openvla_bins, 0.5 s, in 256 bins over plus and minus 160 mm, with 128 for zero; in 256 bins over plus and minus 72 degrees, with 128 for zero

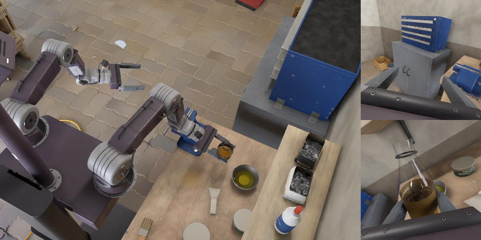R 204 144 1458, 83 53 16, -50 84 -22, 61. L -193 -205 1621, 93 -3 36, 18 89 -41, 110. Camera 1452, 1 -54 -84

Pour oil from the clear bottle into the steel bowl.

47 146 105 107 123 128 129 128 128 128 128 128 128 255
